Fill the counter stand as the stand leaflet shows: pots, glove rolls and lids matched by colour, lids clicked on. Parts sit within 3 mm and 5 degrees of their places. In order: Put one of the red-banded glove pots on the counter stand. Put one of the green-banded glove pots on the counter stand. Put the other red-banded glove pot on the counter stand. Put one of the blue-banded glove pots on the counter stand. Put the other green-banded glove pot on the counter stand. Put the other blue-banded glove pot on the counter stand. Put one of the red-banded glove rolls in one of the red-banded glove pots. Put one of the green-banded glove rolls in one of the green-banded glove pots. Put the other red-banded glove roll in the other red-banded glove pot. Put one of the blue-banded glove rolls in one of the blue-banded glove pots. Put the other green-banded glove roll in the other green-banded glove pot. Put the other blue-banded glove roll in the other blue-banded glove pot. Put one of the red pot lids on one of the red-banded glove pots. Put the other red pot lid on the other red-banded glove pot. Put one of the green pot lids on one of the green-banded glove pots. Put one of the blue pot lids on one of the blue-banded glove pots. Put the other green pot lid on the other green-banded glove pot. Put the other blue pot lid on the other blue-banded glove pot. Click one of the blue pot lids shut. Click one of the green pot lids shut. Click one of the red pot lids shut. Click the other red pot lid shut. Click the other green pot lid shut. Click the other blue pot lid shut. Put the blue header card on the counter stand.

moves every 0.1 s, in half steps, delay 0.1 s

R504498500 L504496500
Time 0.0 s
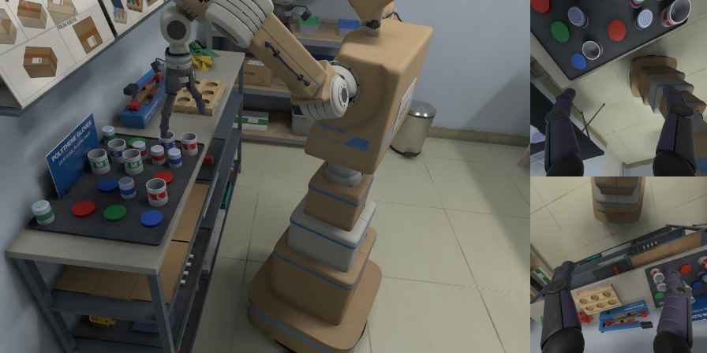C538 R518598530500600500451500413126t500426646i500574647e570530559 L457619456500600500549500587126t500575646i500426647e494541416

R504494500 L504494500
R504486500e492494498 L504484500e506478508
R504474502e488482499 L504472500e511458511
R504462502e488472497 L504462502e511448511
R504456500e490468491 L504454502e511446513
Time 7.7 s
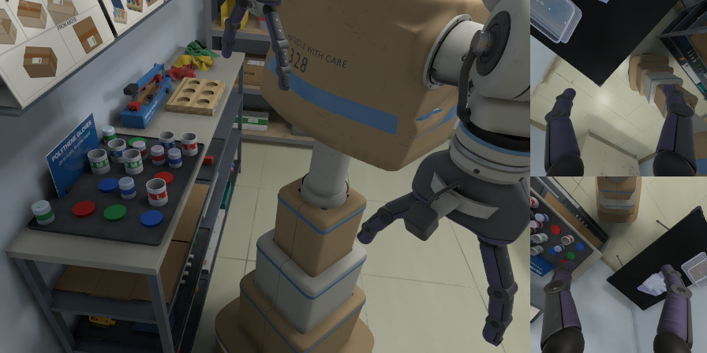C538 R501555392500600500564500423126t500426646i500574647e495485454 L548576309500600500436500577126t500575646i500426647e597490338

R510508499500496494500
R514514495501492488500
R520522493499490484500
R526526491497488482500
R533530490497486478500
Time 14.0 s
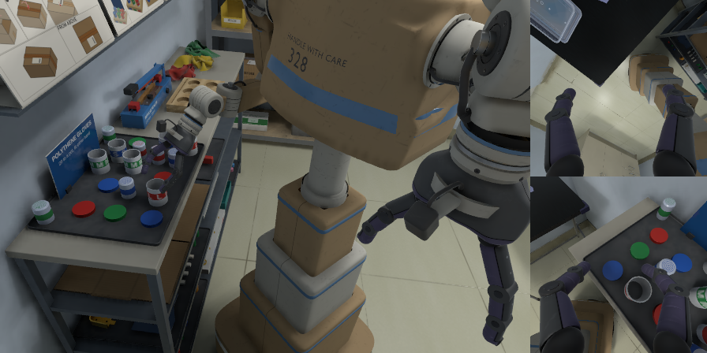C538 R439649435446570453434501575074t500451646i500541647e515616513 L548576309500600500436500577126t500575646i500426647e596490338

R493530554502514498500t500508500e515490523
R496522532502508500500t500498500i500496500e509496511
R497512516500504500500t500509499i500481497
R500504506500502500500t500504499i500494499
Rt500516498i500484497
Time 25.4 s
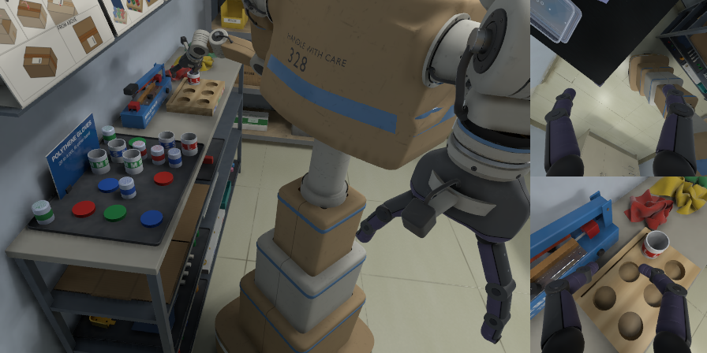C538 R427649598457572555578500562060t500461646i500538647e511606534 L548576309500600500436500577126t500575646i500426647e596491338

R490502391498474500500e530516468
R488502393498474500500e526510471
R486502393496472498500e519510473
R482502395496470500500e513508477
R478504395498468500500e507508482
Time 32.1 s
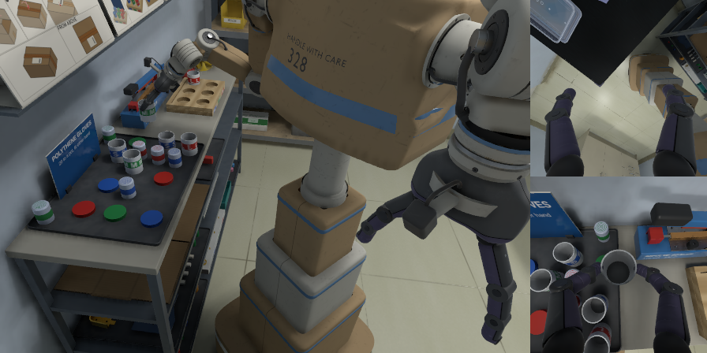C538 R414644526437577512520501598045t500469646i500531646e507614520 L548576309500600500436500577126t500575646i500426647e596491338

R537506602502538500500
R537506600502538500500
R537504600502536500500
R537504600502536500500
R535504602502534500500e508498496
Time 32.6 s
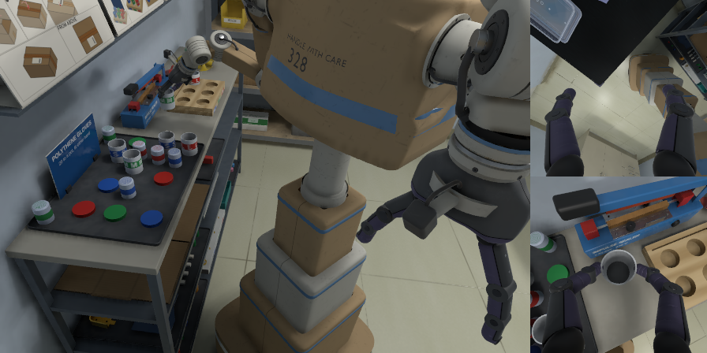C538 R424646554446577533552501585045t500469646i500531646e515613521 L548576309500600500436500577126t500575646i500426647e596491338

R535506602502532500500e500502496
R535506600502532500500e499496510
R535504600502530500500e501488526
R535504600502528500500e498482534
R531506602500528500500e494482538
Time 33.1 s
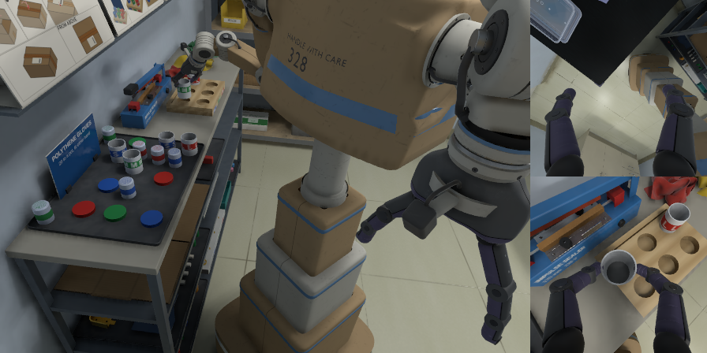C538 R433649582458577548575500566045t500469646i500531646e515612524 L548576309500600500436500577126t500575646i500426647e596491337

R519508601500524502500e484478545
R505510600502518500500
R484512575502510500500
R469510548
R473506523
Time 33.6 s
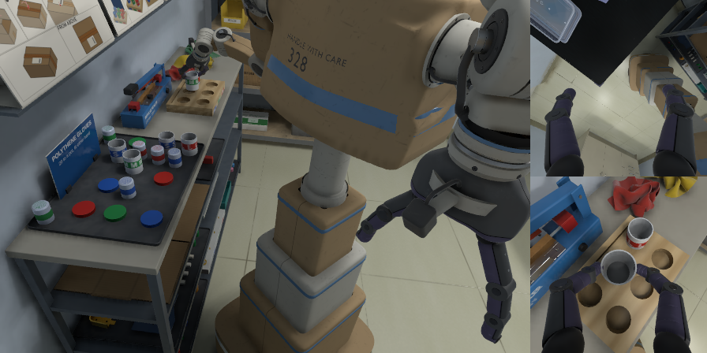C538 R434653608466577554585501553045t500469646i500531646e507605537 L548576310500600500436500577126t500575646i500426647e596491337

R482502507
R492498500
hold
hold
hold
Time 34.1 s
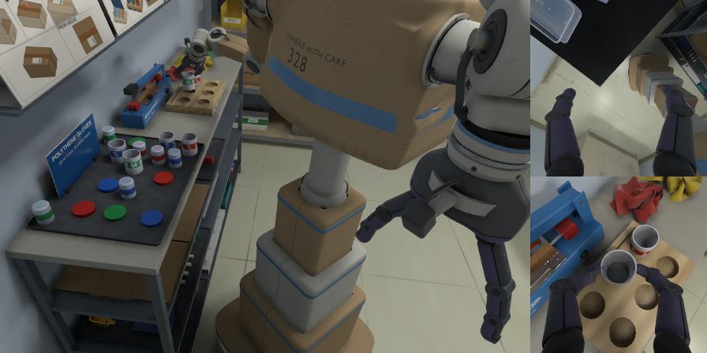C538 R431654608466577554585500553045t500469646i500531646e505604538 L548576309500600500436500577126t500575646i500426647e596491337

hold
hold
hold
R502498498
hold
hold
R502496500
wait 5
R504506500
R504516502
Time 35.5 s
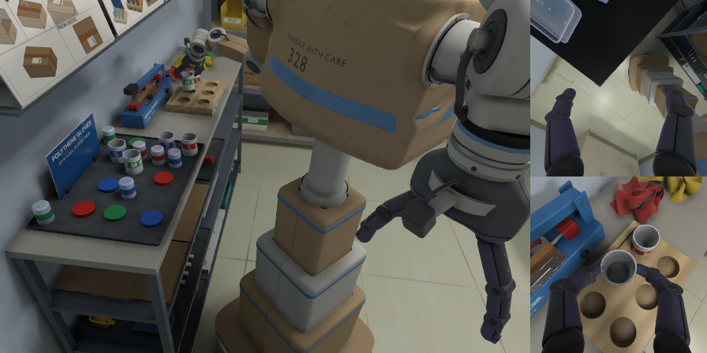C538 R431654608466577554585500553045t500469646i500531646e505604537 L548576309500600500436500577126t500575646i500426647e596491337

R504520502
R504518500
R504520498
R504518500
R502510500
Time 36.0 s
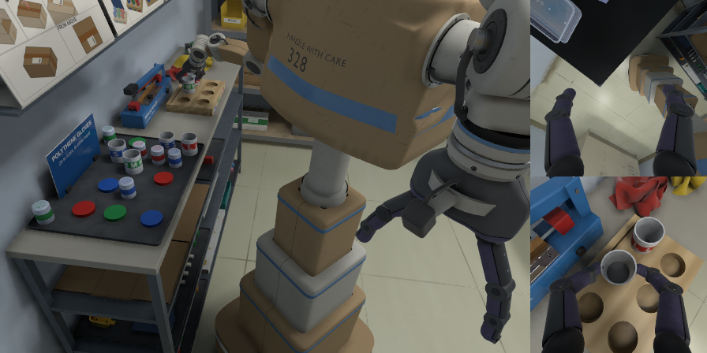C538 R431660608466577554585500553045t500469646i500531646e504605537 L548576309500600500436500577126t500575646i500426647e596491337

hold
hold
hold
Rt500516496i500477494
Rt500505499i500492499
Rt500499500i500501500
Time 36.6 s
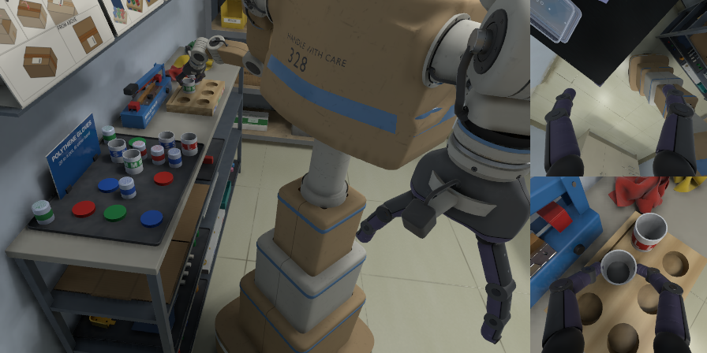C538 R431661608466577554585500553045t500469646i500531646e504605537 L548576309500600500436500577126t500575646i500426647e596491337

Rt500497500i500503500
Rt500495500i500504500
hold
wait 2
Rt500499500i500501500
Ri500501500
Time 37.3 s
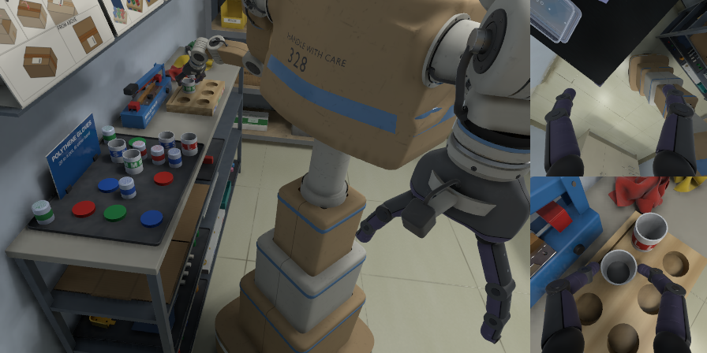C538 R431661608466577554585500553057t500463646i500536646e504605537 L548576309500600500436500577126t500575646i500426647e596491337

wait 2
Re505492510
Re509484519
R502496500500498500500t500498500i500502500e509482521
R505496486
R508496466500498502500
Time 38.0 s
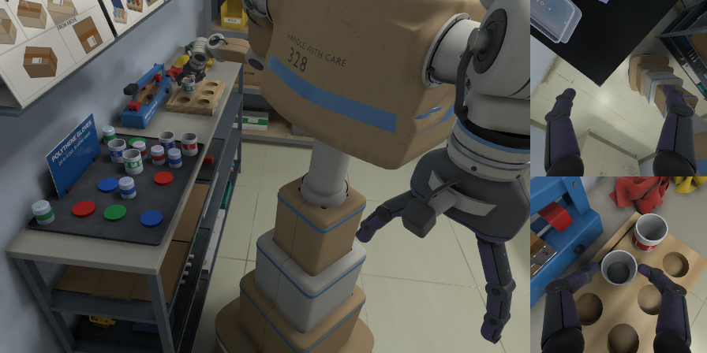C538 R431661608465577554584500554058t500462646i500537646e506602540 L548576309500600500436500577126t500575646i500426647e596491337

R513494445502496502500
R518492423504492502500
R521490409504490502500
R521490399504490502500e566508463
R522490395504488504500e568500470
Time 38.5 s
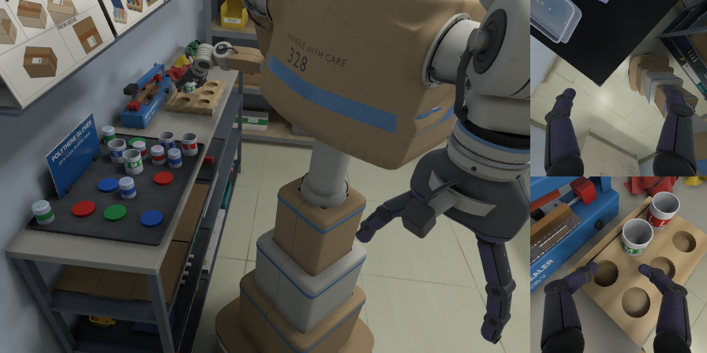C538 R435659585460574554580500559060t500461646i500538646e521606530 L548576309500600500436500577126t500575646i500426647e596491337

R521490397504486504500e564494471
R521490397504484504500e555490475
R521492397504484504500e549490475
R521492397504482504500e542496468
R521490397504480504500e536500458
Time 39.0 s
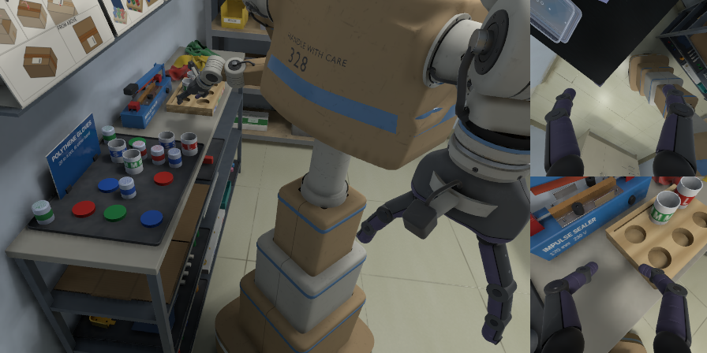C538 R441656556450571549571501571060t500461646i500538646e536605523 L548576309500600500436500577126t500575646i500426647e596491337

R521490397504478504500e534498458
R521492397504474504500e536496456
R521492399504470504500e534488472
R521492397504468504500e533480490
R521494401504466504500e528474509
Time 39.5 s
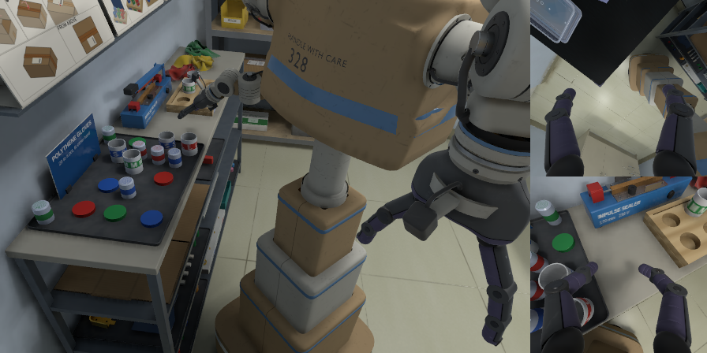C538 R445654529437568539553501585060t500461646i500538646e544603514 L548576309500600500436500577126t500575646i500426647e596491337

R519498409502464504500e525474513
R516502425500466504500e521476511
R511506445500474504500e513482513
R508510466500482502500e505490512
R505510486500490500500e501496510
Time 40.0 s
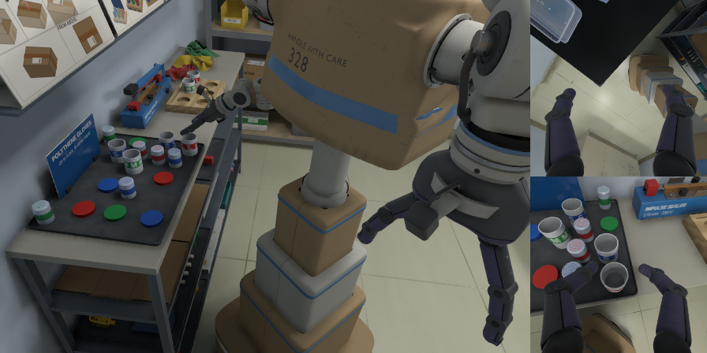C538 R450655508427565521527500596060t500461646i500538646e551597516 L548576309500600500436500577126t500575646i500426647e596490337

R502506496
R500502502
hold
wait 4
R500500506
hold
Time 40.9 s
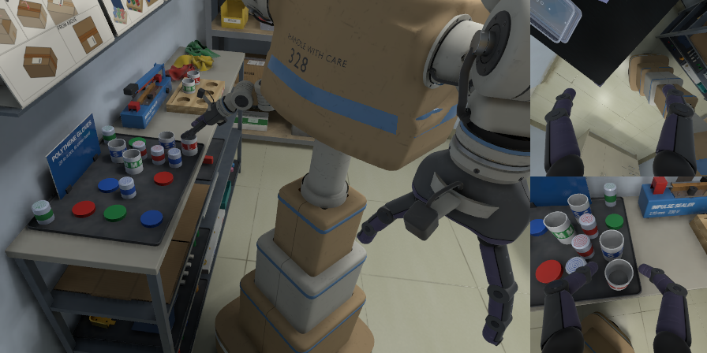C538 R450656507426565519524500597060t500461646i500538646e551597517 L548576309500600500436500577126t500575646i500426647e596491338

hold
hold
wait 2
R500518502
R498536502
R498536502
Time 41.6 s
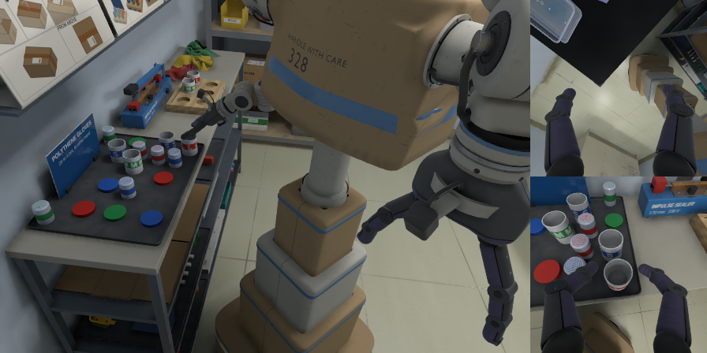C538 R450659507426565519525500597060t500461646i500538646e549598517 L548576309500600500436500577126t500575646i500426647e596491338

R500526502t500505500i500495500
R502516502
R502506502t500505500
Rt500505500i500495500
Rt500505500i500495500
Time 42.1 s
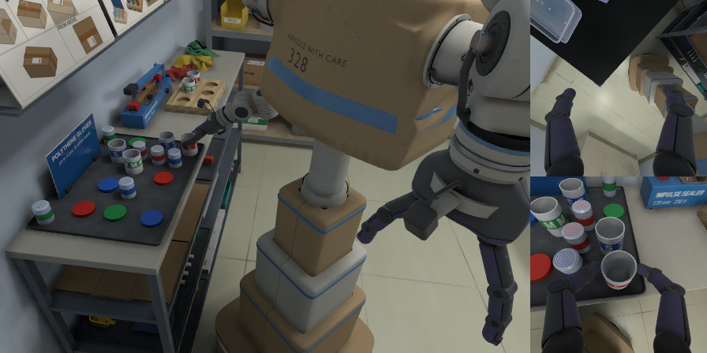C538 R449665507426565519525500597051t500466646i500534646e548599517 L548576309500600500436500577126t500575646i500426647e596491338

Rt500505500i500499500
Rt500506499i500490498
Rt500513496i500478494
Rt500519494i500468490
Ri500470490
Rt500520494i500470490
R500496504
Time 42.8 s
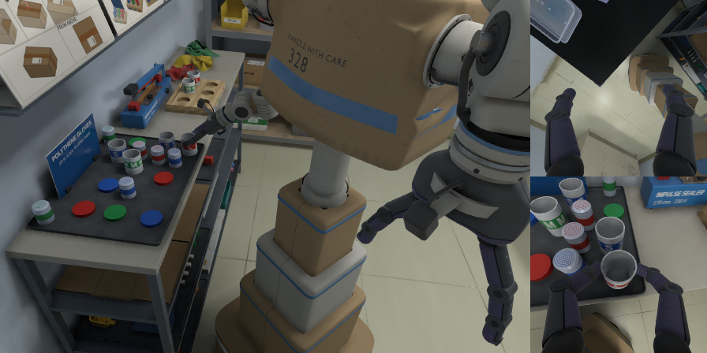C538 R449665507426565519525500597045t500469646i500531646e548599517 L548576309500600500436500577126t500575646i500426647e596491338

R499488512500504500500
R501480522500510500500
R502478538500518500500
R501478554500526502500
R502480572500534502500
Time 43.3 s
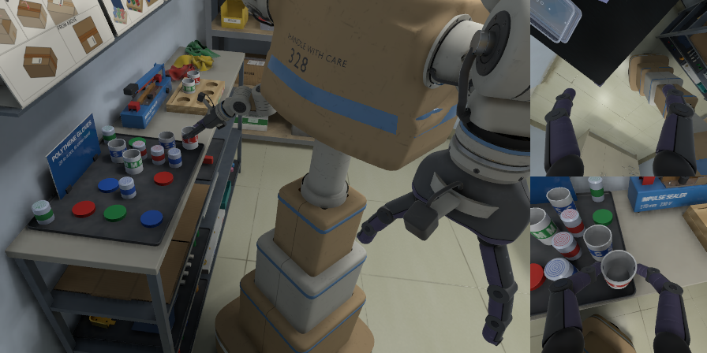C538 R450660515429564528537500593045t500469646i500531646e549599515 L548576309500600500436500577126t500575646i500426647e596491338

R502482584500536500500
R501484594500538500500
R501486600500538500500
R502486606500536500500e475508525
R502488608500532500500
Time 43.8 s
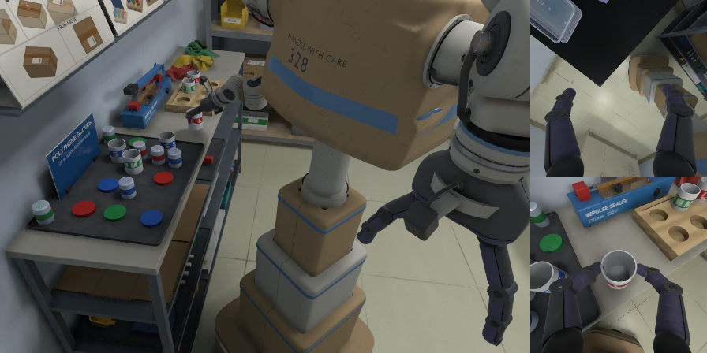C538 R450656541442565550566501575045t500469646i500531646e545602517 L548576309500600500436500577126t500575646i500426647e596491338

R502488612500530500500
R502486612500528500500
R502486610500524498500
R502486610500522498500
R502486606500520500500e487496517
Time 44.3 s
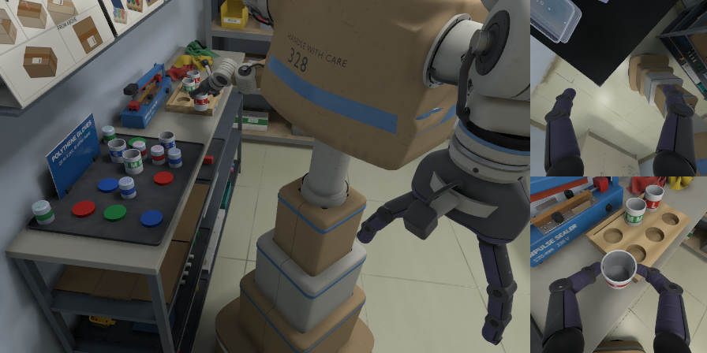C538 R451653569456565562581500558045t500469646i500531646e540599528 L548576309500600500436500577126t500575646i500426647e596491337

R504486606500518500500e484516491
R504488608500516500500e475524489
R504488604500514500500e466520502
R504488608500512500500e459512516
R502488606500510500500e451510519
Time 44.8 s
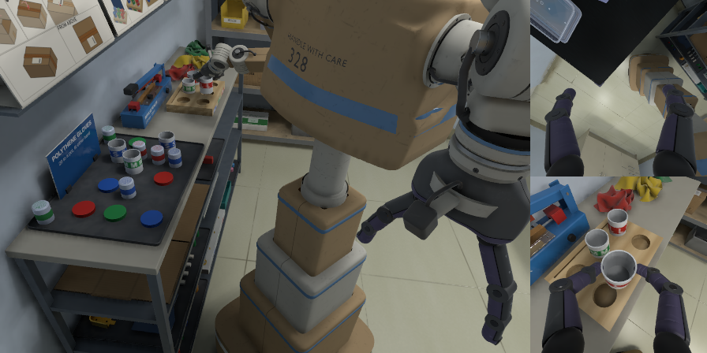C538 R451651599466565568590500544045t500469646i500531646e533602530 L548576309500600500436500577126t500575646i500426647e596491337

R502492606500510500500e446504527
R502498604500510500500e446490539
R504506584502508500500
R503514560502504500500
R502516532502502500500
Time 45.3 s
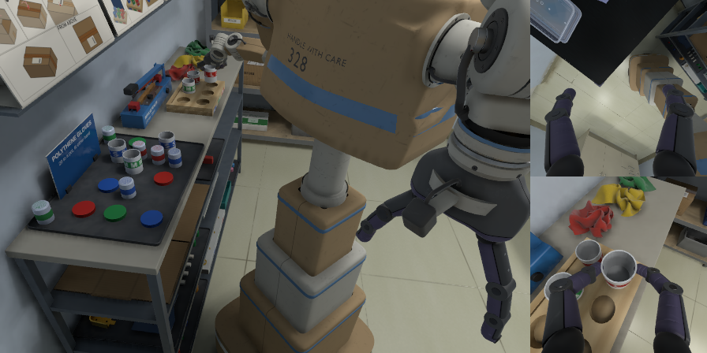C538 R452652626472565571593500536045t500469646i500531646e518601540 L548576310500600500436500577126t500575646i500426647e596491337

R501512512
hold
hold
hold
R502498500
hold
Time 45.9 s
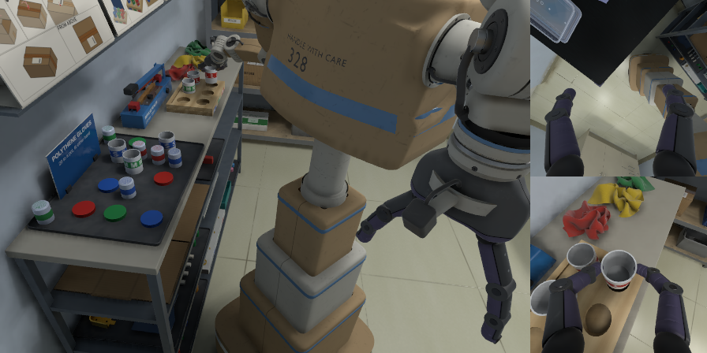C538 R452654628473564571593500536045t500469646i500531646e516601540 L548576309500600500436500577126t500575646i500426647e596491337

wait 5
R502496496
hold
hold
hold
R504508498
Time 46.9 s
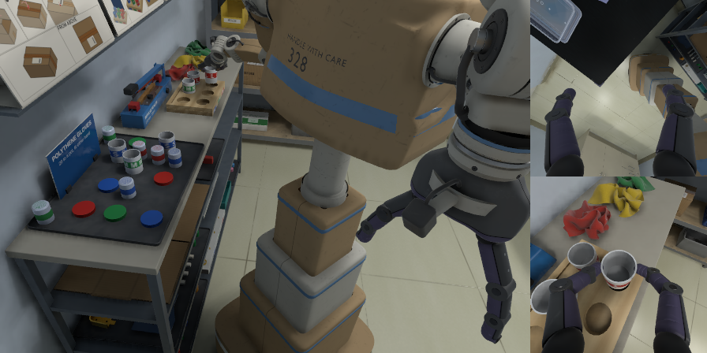C538 R452654627473564571593500536045t500469646i500531646e516601540 L548576309500600500436500577126t500575646i500426647e596491338

R506518496
R504518496
R502518498
R502520500
R502520500
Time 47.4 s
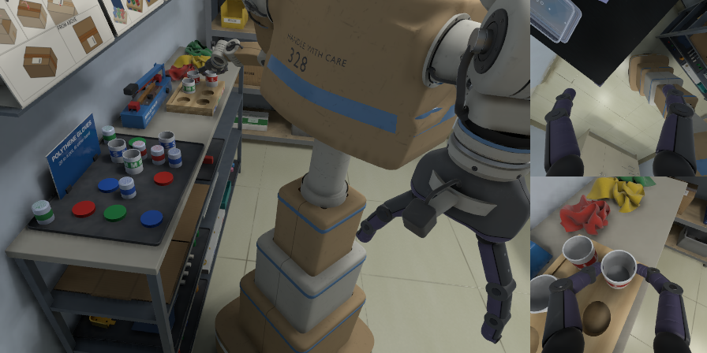C538 R453658627472564572593500536045t500469646i500531646e515602539 L548576309500600500436500577126t500575646i500426647e596491337

R502518496
hold
hold
R502498494
R502484494
